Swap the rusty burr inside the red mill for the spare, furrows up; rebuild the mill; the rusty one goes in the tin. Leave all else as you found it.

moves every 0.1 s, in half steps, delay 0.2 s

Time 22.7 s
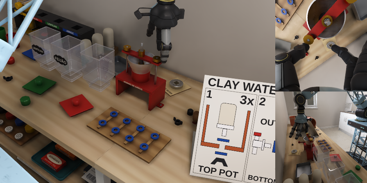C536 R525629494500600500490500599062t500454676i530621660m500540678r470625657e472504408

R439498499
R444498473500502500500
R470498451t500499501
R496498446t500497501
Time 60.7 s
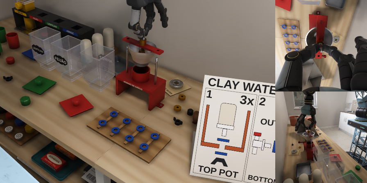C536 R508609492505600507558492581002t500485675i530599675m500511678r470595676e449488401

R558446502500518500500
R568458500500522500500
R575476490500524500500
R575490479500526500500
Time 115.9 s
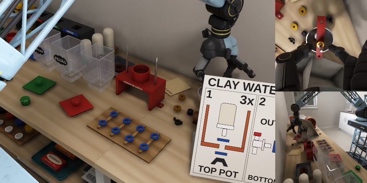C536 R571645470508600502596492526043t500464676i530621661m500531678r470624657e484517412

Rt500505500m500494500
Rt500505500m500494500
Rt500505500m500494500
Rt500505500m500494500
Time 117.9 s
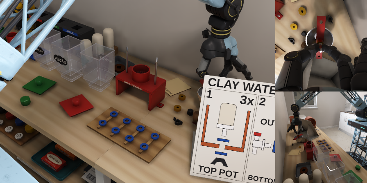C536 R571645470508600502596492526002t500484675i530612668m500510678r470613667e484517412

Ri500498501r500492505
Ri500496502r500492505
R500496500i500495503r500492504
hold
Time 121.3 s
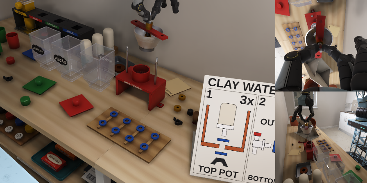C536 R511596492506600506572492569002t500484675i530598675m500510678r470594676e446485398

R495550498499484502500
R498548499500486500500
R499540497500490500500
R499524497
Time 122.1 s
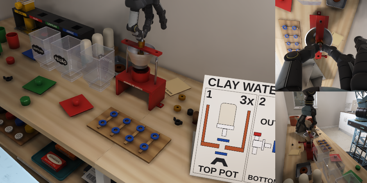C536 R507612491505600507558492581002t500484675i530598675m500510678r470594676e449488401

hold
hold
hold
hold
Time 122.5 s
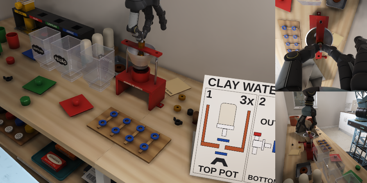C536 R507613491504600507558492581002t500484675i530598675m500510678r470594676e449488401

hold
hold
hold
hold
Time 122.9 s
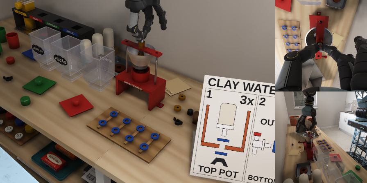C536 R507613491504600507558492581002t500484675i530598675m500510678r470594676e449488401

hold
hold
hold
hold
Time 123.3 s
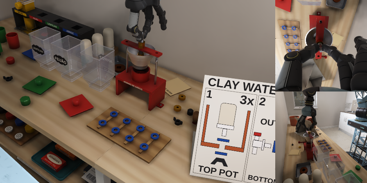C536 R507613491504600507558492581002t500484675i530598675m500510678r470594676e449488401

R500498500501500498500
R500500500
R500504500
R500504500
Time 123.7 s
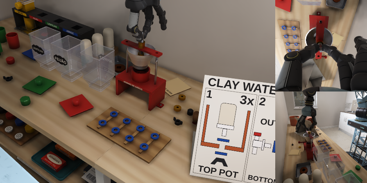C536 R507613492505600508558491581002t500484675i530598675m500510678r470594676e449488401

R500506500
R500504500
R501504498
R499504497
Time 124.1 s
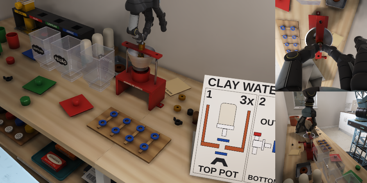C536 R507615492505600507558491581002t500484675i530598675m500510678r470594676e449489402

R498504499503500499500
R498504499
R498504499
R500510500
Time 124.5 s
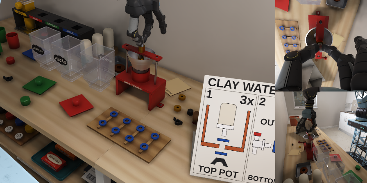C536 R507617492505600508558490581002t500484675i530598675m500510678r470594676e449489402

R500508500
R501504498
R498504499
R500506500
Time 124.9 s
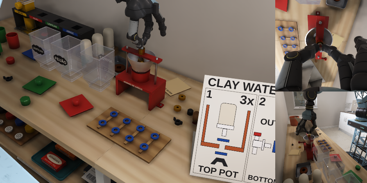C536 R507620492506599508558490581002t500484675i530598675m500510678r470594676e450490403

R500508500
R501506498
R499506497
R498508499
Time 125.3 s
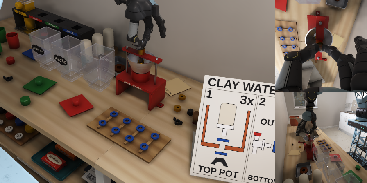C536 R507622492506599509558490581002t500484675i530598675m500510678r470594676e450491404

hold
R500500500
R501500498
R501500498
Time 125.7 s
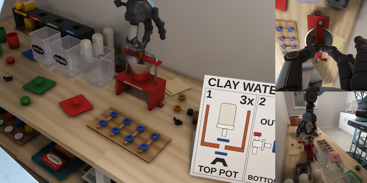C536 R507623492506599508558490581002t500484675i530598675m500510678r470594676e450491405

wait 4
R500500500t500513495m500477489
R500498500t500500499m500499500
Rt500499500m500501500
hold
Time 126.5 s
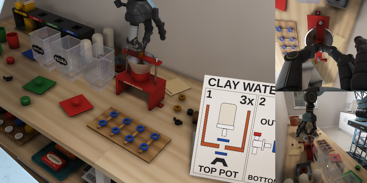C536 R507624492506599509558490581003t500484675i530598675m500510678r470594676e451491405

Rt500500499m500500499
Rt500499500i500502499m500501500r500502499
R500498500t500495500i500505497m500505500r500506498
R500492500t500490500i500515491m500513499r500517491
R500476500t500485500i500516490m500514499r500520489
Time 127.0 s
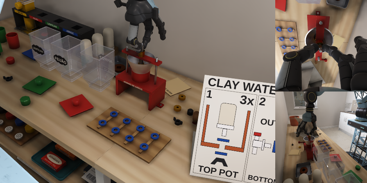C536 R507624492506599508558490581007t500481675i530598675m500512678r470594676e451491405

R501460498t500486500i500516489m500514500r500519488
R502458495t500488501i500513490m500512501r500514490
R507466485t500489500i500510492m500511500r500509492
R517486462497500501500m500509500r500506495
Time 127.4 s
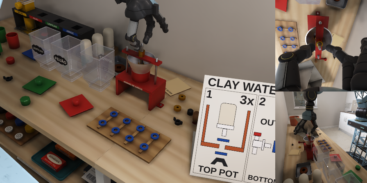C536 R507618492506599509558490581036t500467675i530616664m500527678r470616664e449489402

R532504435t500495500
R548524414497502503500t500499500i500501499r500502498
R557534407497504503500t500501500
R564546421497504503500
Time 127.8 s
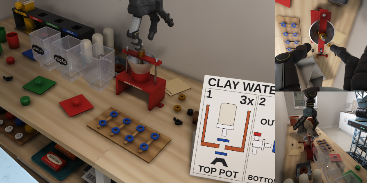C536 R511616482505600508558491581054t500459676i530624657m500537678r470624657e451486396

R567552445497504503500
R569560479497504503500i500502498
R569564507497504503500
R571570537497504503500
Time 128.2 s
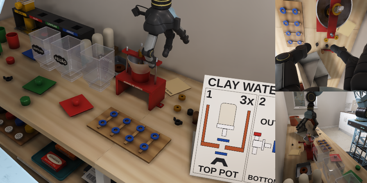C536 R525626468503600505560494580054t500460676i530623659m500537678r470624657e461490397

R572578555497504501500
R565586565497504501500
R555590567497504501500
R543594559497504501500
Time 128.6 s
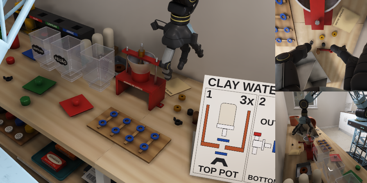C536 R538639474501600503562497578054t500460676i530623659m500537678r470624657e471502406

R534596546
R519580526500502500500
R508556512
R502526505
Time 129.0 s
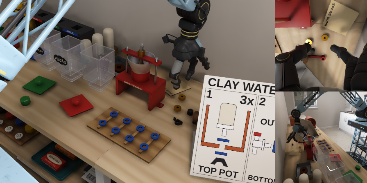C536 R548660487499600499564501577054t500460676i530623659m500537678r470624657e482526420

R499508502
hold
hold
R501520503t500501500i500502498m500499500
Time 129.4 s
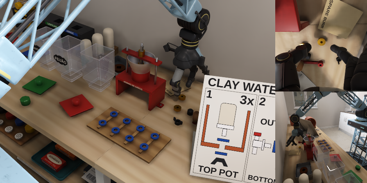C536 R548666488500600500565500576054t500460676i530623659m500537678r470624657e483528421

R501540503t500505500m500495500e503526517
R501550503
R501542503t500505500m500495500
R500526500t500505500m500495500
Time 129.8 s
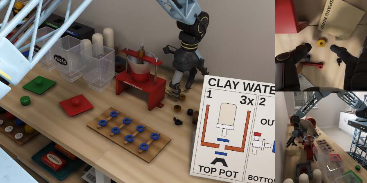C536 R548670488500600500565500576052t500461676i530622659m500536678r470624657e484530423

Rt500505500m500495500
Rt500505500m500495500
Rt500505500m500495500
Rt500504500m500496500
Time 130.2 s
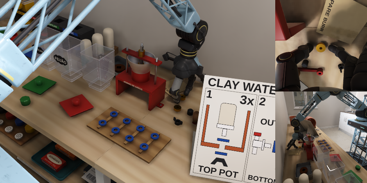C536 R549676488500600500565500576039t500467676i530622659m500529678r470624657e485534424

Rt500504500m500496500
Rt500504500m500496500
Rt500504500m500496500
Rt500504500m500496500
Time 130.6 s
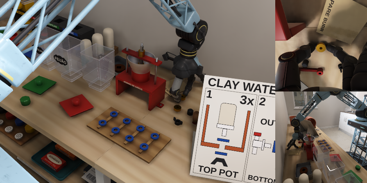C536 R548676488500600500565500576029t500472676i530622659m500524678r470624657e485534424

Rt500500501m500499500
Rt500504499i500501499m500493498r500498502
Rt500508497i500498502m500487495r500495504
Rt500511496i500493505m500483494r500493506
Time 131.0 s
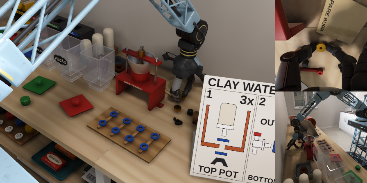C536 R548675488500600500565500576025t500474676i530622659m500523678r470624657e485534424

Ri500491507m500484494r500492506
Rt500511496i500492506m500483494r500492506
Ri500496503r500492506
R500488500500498500500r500492505
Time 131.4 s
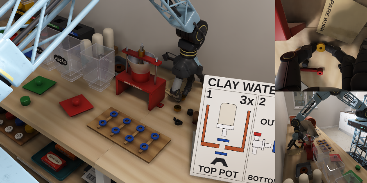C536 R548676488500600500565500576022t500475675i530611668m500521677r470617663e485534424

R500466500500496500500i500499500r500492505
R500432500500482500500r500492505
R496398500500462500500r500492505
R489376504500440500500i500495503r500492504
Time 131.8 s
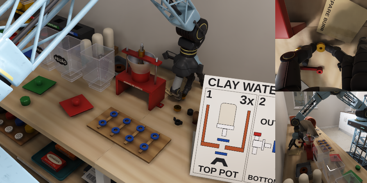C536 R548671488500600500563500578022t500475675i530608670m500521677r470607669e484530423

R475366506500422500500i500493504r500492504
R460370510499412502500r500493503
R446374513499410502500
R433382516499410502500i500497501
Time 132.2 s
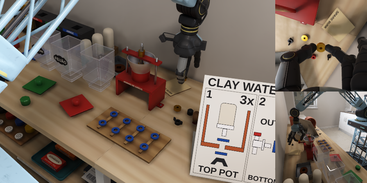C536 R546650489500600500529499596022t500475675i530604672m500521677r470599674e482518415

R418390520500410500500
R405402521499410502500i500497501
R393416524497410501500i500496501
R385436527497410501500
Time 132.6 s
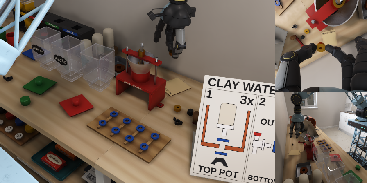C536 R530622492501600501458499591022t500475675i530598675m500521677r470595676e474501403

R377458530499412502500
R384488529499422502500
R400522523499440502500
R428546518499460502500
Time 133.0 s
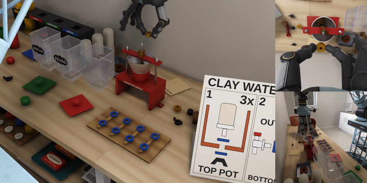C536 R506611498500600500412500548022t500475675i530595676m500521677r470595676e467494399

R458554510499480502500
R483542503502492501500
R496522500502498501500
hold
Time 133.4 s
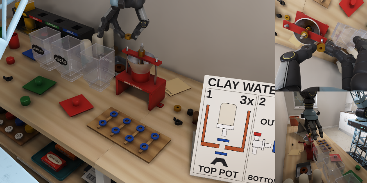C536 R494618501500600499403500525022t500475675i530595676m500521677r470595676e466496402

hold
hold
hold
R501510498
R503520499
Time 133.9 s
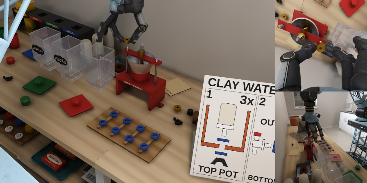C536 R493621501500600500403500524022t500475675i530595676m500521677r470595676e467496402

R503518499
R500506500
hold
hold
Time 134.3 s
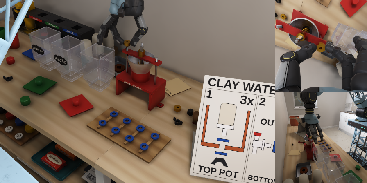C536 R494624501500600500403500524022t500475675i530595676m500521677r470595676e468498403

hold
hold
R500500500
R502502501
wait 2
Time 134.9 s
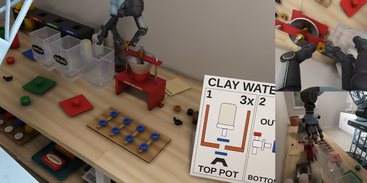C536 R493624501500600500403500524022t500475675i530595676m500521677r470595676e468497403

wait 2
R500502500
R500506500
R501510498
R501510498
R500510500
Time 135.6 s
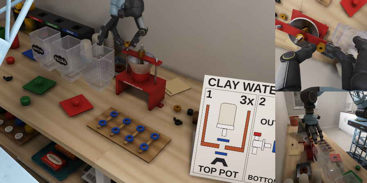C536 R494625501500600500403500524022t500475675i530595676m500521677r470595676e468498404

R500510500
R500510500
R501508498
R500498500
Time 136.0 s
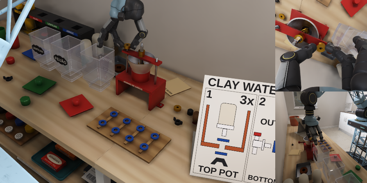C536 R494627501500600500403500524022t500475675i530595676m500521677r470595676e468499405

R500498500
hold
hold
hold
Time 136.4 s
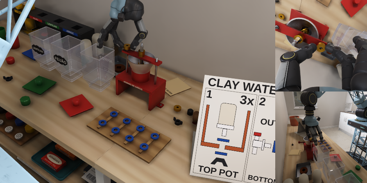C536 R494627501500600500403500524022t500476675i530595676m500521677r470595676e468499405

hold
R500500500500518500500
R501500498500540500500
R501500498500564500500
R500500500500580500500
R501500498498590499500
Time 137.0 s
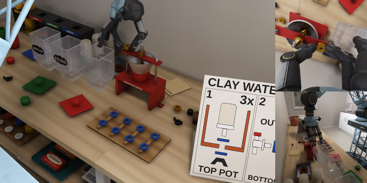C536 R494627501500600500407500537022t500476675i530595676m500521678r470595676e467499405

R501500498498592499500
R501500498500590500500
R501500498501588498500
R503500499499574497500
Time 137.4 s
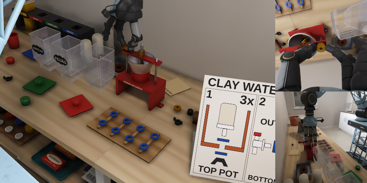C536 R493627501500600500445500583022t500476675i530595676m500521678r470595676e461498408

R501500498498554499500
R502500496500528500500
R502500496500510500500
hold
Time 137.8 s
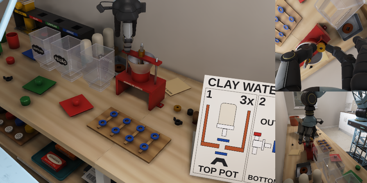C536 R493627501500600500497500600022t500476675i530595676m500521678r470595676e455497410

hold
R500500500500500500500
hold
hold
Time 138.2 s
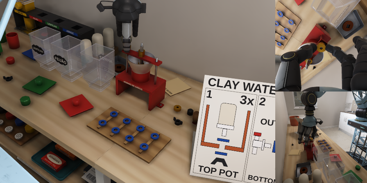C536 R493627501500600500499500600022t500476675i530595676m500522678r470595676e455497410

R501500498
R500500500500500500500
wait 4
R501500498t500504499m500492498
R502500496500498500500t500499500m500499500
Rm500501500
Rt500499500
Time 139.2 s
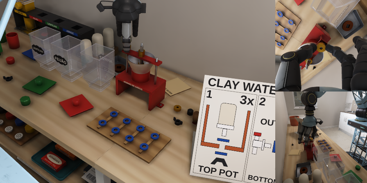C536 R493627501500600501500499600023t500476675i530595676m500522678r470595676e455497410

R501500498t500499500m500500499
Rt500498500i500502499m500501500r500502499
Rt500494500i500505498m500505500r500505498
Rt500490501i500515492m500510500r500515492
Rt500488500i500517491m500513499r500517491
Rt500487501i500516490m500512500r500516490
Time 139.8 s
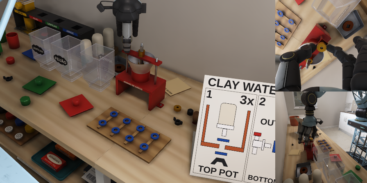C536 R494627501500600500499500600029t500473675i530596675m500526678r470596675e455497410

Rt500490500i500514490m500508500r500514490
Rt500494500i500512491r500512491
Rr500509493
Ri500505496
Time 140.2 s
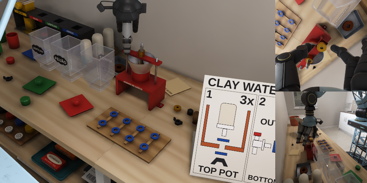C536 R494627501500600500499500600055t500460676i530615664m500539678r470615664e455497410

R499500506i500502498
R501500518r500501499
R499500526
R500500529
